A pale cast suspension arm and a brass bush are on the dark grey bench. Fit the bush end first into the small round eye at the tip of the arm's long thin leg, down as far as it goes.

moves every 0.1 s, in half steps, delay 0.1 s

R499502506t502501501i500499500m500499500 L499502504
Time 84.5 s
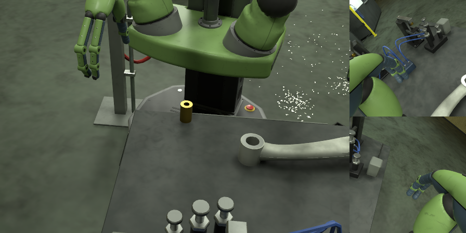C538 R469604430502600500463501407118t515472641i523610644m506610644e483539557 L591601429500600500538500593118t515528641i523390644m506390644e615530553

Rt499508503i500494500m500494500
Rt495506500
Rt492506501
R501498504t494507501
Rt497508503
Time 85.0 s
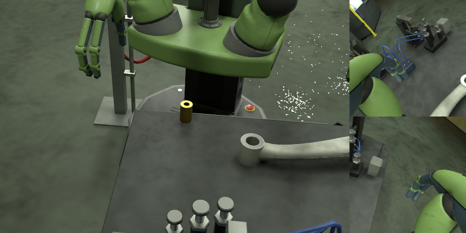C538 R469603430501600501463501407110t510480642i523604644m506605644e483539557 L592602429500600500538500593118t515528641i523390644m506390644e615530553

Rt499506502
Rt500505501
Rt500505501
Rt501505501
Rt501505502
Rt501505501
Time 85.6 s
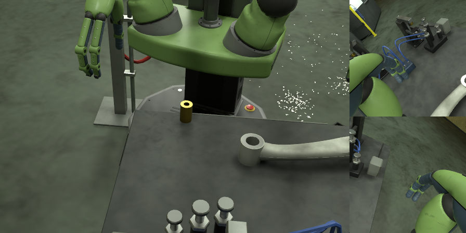C538 R469603430501600501463501407098t509492646i523604644m506605644e483539557 L591602429500600500538500593118t515528641i523390644m506390644e615530552

Rt501505501
Rt501505500
Rt501505501
Rt500505501
Rt500505501
Rt500505501
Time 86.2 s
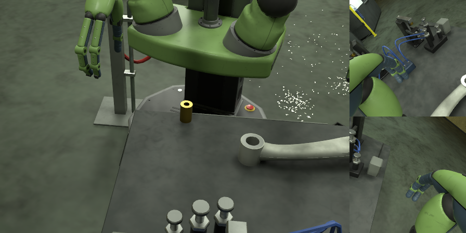C538 R469603430501600501463501407089t510501648i523604644m506605644e483539557 L591602429500600500538500593118t515528641i523390644m506390644e615530552

R500498508t501505501
Rt501505501
Rt501505501
Rt501505500
Rt501505500
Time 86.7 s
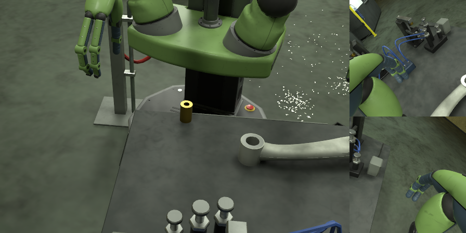C538 R469603430501600501463501407082t511508649i523604644m506605644e483539557 L591602429500600500538500593118t515528641i523390644m506390644e615530552

Rt501505500
Rt501505501
Rt501505501
Rt501505500e483534443
Rt501505499e475534444
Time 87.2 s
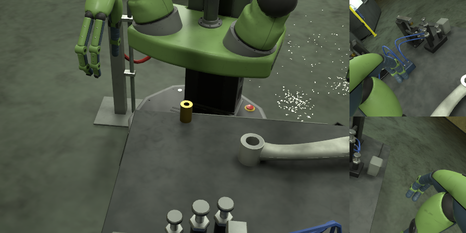C538 R469603430501600501463501407074t512516650i523604644m506605644e483539557 L591602429500600500538500593118t515528641i523390644m506390644e615530552

Rt501507499e466534444
R507506514t502511498
R520514524t502512497
R542528543498504502500t502513497
R565544562500506502500t502511498
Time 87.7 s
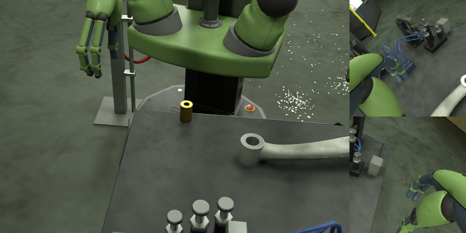C538 R470604431501600501463501407062t514528648i523604644m506605644e480538558 L591602429500600500538500593118t515528641i523390644m506390644e615530552

R582556578500508502500
R591564588500510502500
R594566592500512502500
R597568595500512502500
R597570595500514502500
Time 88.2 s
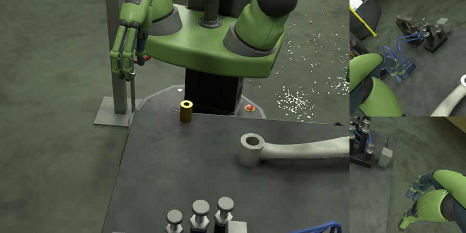C538 R485615444501600500458501409051t516538646i523604644m506605644e490534569 L592602429500600500538500593118t515528641i523390644m506390644e615530552

R598572593500514502500
R594574590500512502500
R589578587500510502500
R578578577500510502500
R563576564
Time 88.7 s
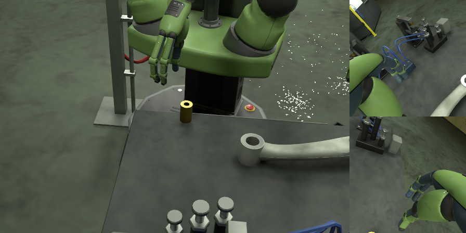C538 R504629461500600500450500413051t516538646i523604644m506605644e507534580 L592602429500600500538500593118t515528641i523390644m506390644e615530552

R545568548500506500500
R530556533500504500500
R518538522
hold
hold
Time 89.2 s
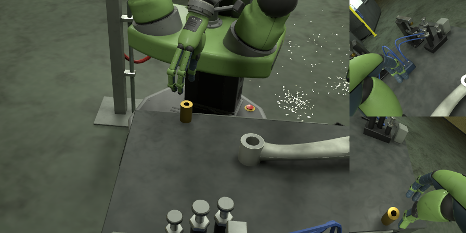C538 R513642470500600499447499415051t516538646i523604644m506605644e520539584 L592602429500600500538500593118t515528641i523390644m506390644e615530552

hold
hold
R502516498
R503530495
R504550491
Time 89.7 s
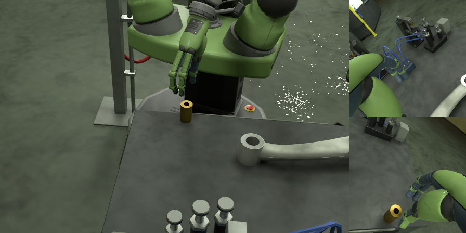C538 R513643470500600499447499415051t516538646i523604644m506605644e520539583 L591601429500600500538500593118t515528641i523390644m506390644e615530552

R506560491
R503562495
R502556498502500500500
R502544502
R501534504
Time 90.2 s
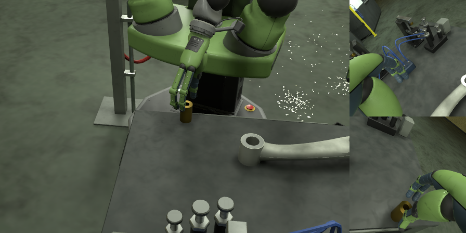C538 R514654468500600500447500415051t516538646i523604644m506605644e525544578 L592602429500600500538500593118t515528641i523390644m506390644e615530552

hold
R499512504
hold
hold
hold
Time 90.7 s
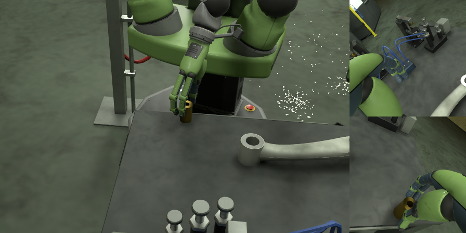C538 R514657469500600501447500415051t516538646i523604644m506605644e527546576 L592602429500600500538500593118t515528641i523390644m506390644e615530552

hold
Rt503521497i500489500m500489500
hold
hold
Rt501507499i500496500
Rt502510498i500493500
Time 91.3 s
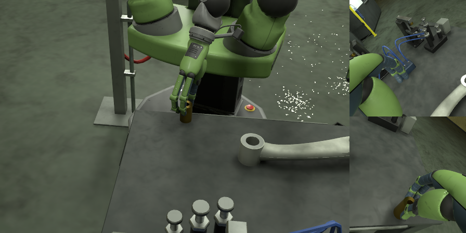C538 R514657469500600501447500415026t518555644i523597644m506594644e527546576 L592602429500600500538500593118t515528641i523390644m506390644e615530552

Rt503513496i499490500m500498500
Rt503516495i499487500m500497500
Rt503515494i499484499m500496500
Rt502513494i498482499
Rt501511494i498480499
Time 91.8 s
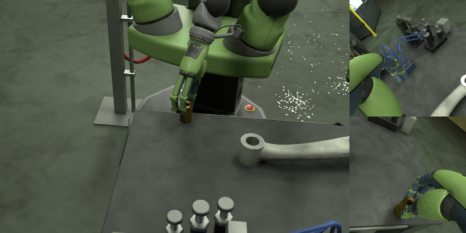C538 R514657468500600501447500415024t519555644i524595643m506593644e527546576 L592602429500600500538500593118t515528641i523390644m506390644e615530552

hold
R501500504
hold
hold
R501480504
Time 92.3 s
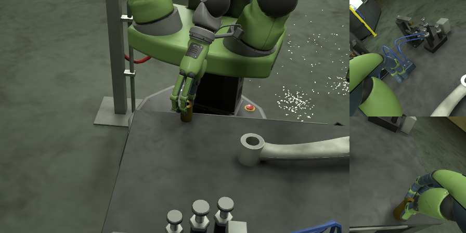C538 R514657468500600500447500415025t518554642i523594644m506592644e527546576 L592602429500600500538500593118t515528641i523390644m506390644e615530552

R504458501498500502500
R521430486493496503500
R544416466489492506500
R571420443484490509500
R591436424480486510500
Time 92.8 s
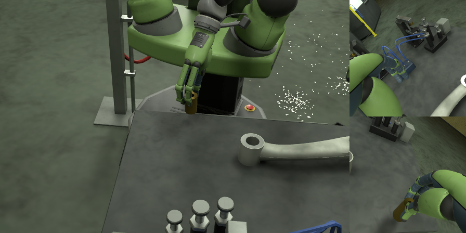C538 R518647465498600497449497414024t518553642i523593644m506592644e525544579 L591601429500600500538500593118t515528641i523390644m506390644e615530552

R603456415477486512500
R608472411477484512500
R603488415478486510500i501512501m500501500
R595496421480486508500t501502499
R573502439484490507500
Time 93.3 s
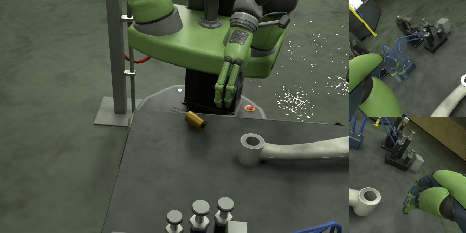C538 R537639447492598483458481411008t520567639i523586644m506592644e535552575 L592602429500600500538500593118t515528641i523390644m506390644e615530552

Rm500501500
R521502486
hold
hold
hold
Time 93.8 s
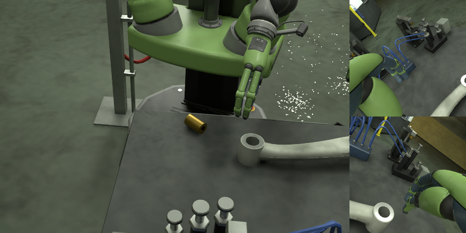C538 R544639440490597477461475411011t521567638i523593644m506593644e541560571 L591602429500600500538500593118t515528641i523390644m506390644e615530552

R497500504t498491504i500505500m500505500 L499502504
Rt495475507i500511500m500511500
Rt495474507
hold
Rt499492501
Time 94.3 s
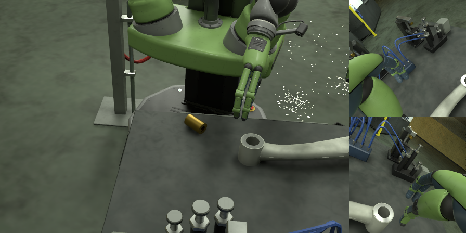C538 R544639440490597477461475411045t516543646i523604644m506603644e541560571 L591602429500600500538500593118t515528641i523390644m506390644e615530552

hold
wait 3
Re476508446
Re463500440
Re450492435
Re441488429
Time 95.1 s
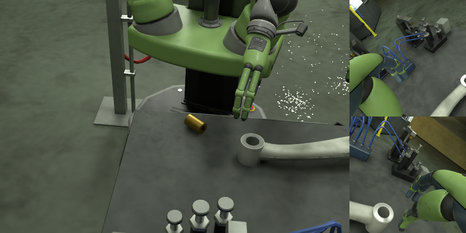C538 R544639440490597477461475411051t516538646i523604644m506604644e540559571 L591602429500600500538500593118t515528641i523390644m506390644e615530552

Re435488428
Re431490425
Re429492425
Re430494423
Re428498420
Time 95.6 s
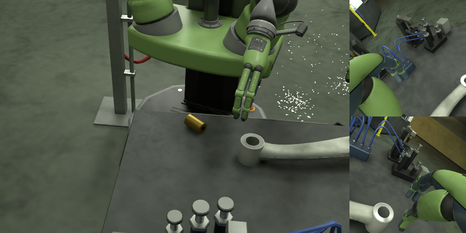C538 R544639440490597477461475411051t516538646i523604644m506604644e531553566 L591602429500600500538500593118t515528641i523390644m506390644e615530552

Re426502420
Re426506420
Re426510420
Re426514420
R499502504e426520420
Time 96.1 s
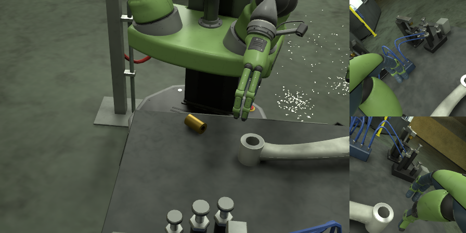C538 R544639440490597477461475411051t516538646i523604644m506604644e519549559 L591602429500600500538500593118t515528641i523390644m506390644e615530552

Re427524418
Re426528420
Re426532420
Re428536420
Re428542420
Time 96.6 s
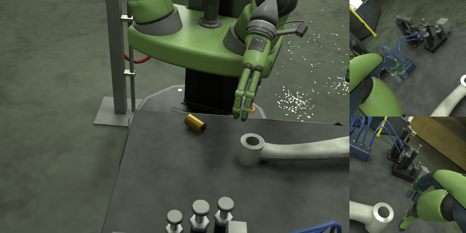C538 R544640440490597477461475411051t516538646i523604644m506604644e504550548 L591602429500600500538500593118t515528641i523390644m506390644e615530552

Re430546421
Re432550423
Re434556423
Re435560426
Re437566426
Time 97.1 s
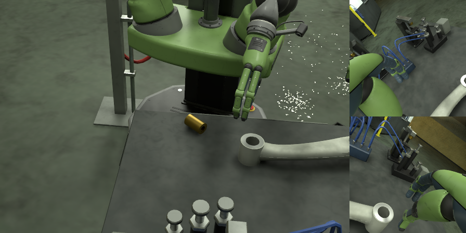C538 R544639440490597477461475411051t516538646i523604644m506604644e494553541 L591602429500600500538500593118t515528641i523390644m506390644e615530552

R499500504e439570427
Re441574427
Re443580429
Re446584432
Re450590435
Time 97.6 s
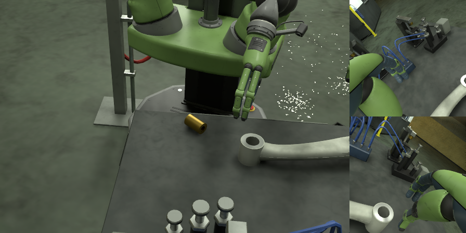C538 R544639440490597477461475411051t516538646i523604644m506604644e483561531 L591602429500600500538500593118t515528641i523390644m506390644e615530552

Re454596436
Re455598440
R489504514497502493500e446578454
R474506527495504487500e430550474
R454510544491506476500e406526491
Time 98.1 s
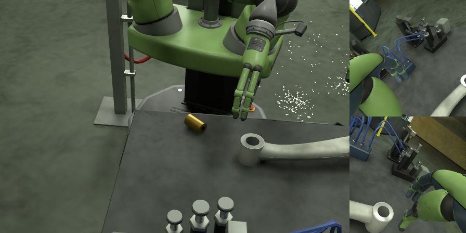C538 R543640441491597477461475411051t516538646i523604644m506604644e474574521 L591602429500600500538500593118t515528641i523390644m506390644e615530553

R444512554488508467500e387514504
R437516559486510460500e377514512
R437516559484512456500
R440516557484512456500
R444516556484512456500
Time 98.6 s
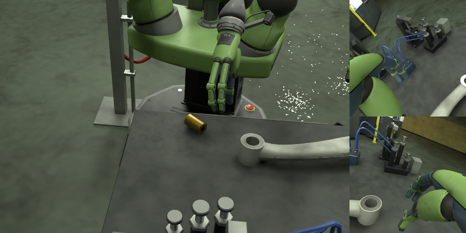C538 R533642450512594467450477417051t516538646i523604644m506604644e454574524 L591602429500600500538500593118t515528641i523390644m506390644e615530552

R444516554484512456500
R447518552484512456500
R447518552484512456500e391548523
R447520552484512456500e393556523
R446524554484512456500e393566525
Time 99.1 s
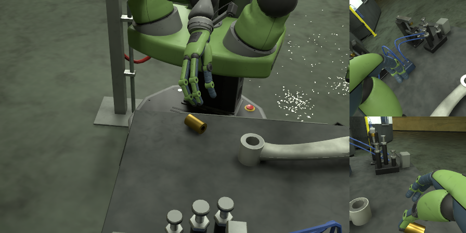C538 R523645460537581454437486424051t516538646i523604644m506604644e431577531 L591602429500600500538500593118t515528641i523390644m506390644e615530552

R444528556484512456500e391586525
R446534556484510458500e389616523
R449540553486510460500e390642521
R461542541488508467500e411646515
R476540528491506476500e437630510
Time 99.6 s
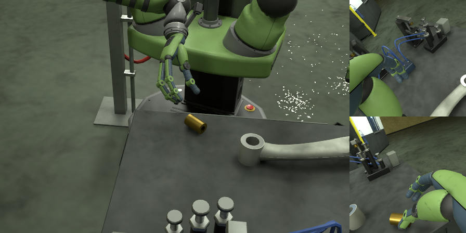C538 R514649468553564444429496429051t516538646i523604644m506604644e415590535 L591602429500600500538500593118t515528641i523390644m506390644e615530552

R491530515495504485500e458598506
Re474562505
hold
hold
hold
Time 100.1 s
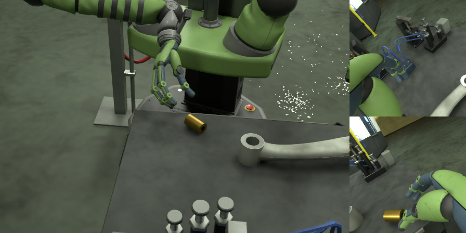C538 R512653471557558441428500431051t516538646i523604644m506604644e408606535 L591602429500600500538500593118t515528641i523390644m506390644e615530552

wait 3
R504502501
hold
hold
R504502503
hold
hold
R507512493e494540499
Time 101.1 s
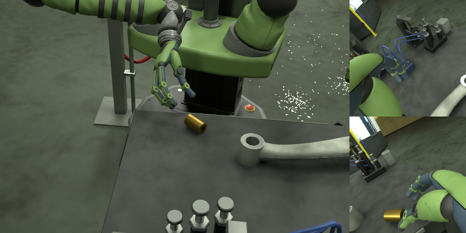C538 R512654470557558441428500431051t516538646i523604644m506604644e409607535 L591602429500600500538500593118t515528641i523390644m506390644e615530552

R514522480498500500500e498566491
R524534470e508578481
R530542463e517570477
R533540466e521556478
R531538469
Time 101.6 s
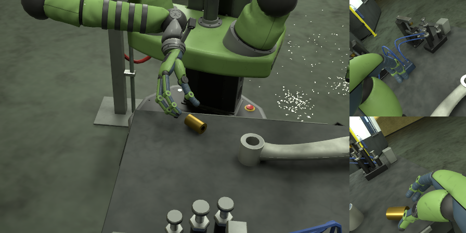C538 R516658465557557441428500431051t516538646i523604644m506604644e411615531 L591602429500600500538500593118t515528641i523390644m506390644e615530552

R525530476
R520522484
hold
R507508497
hold
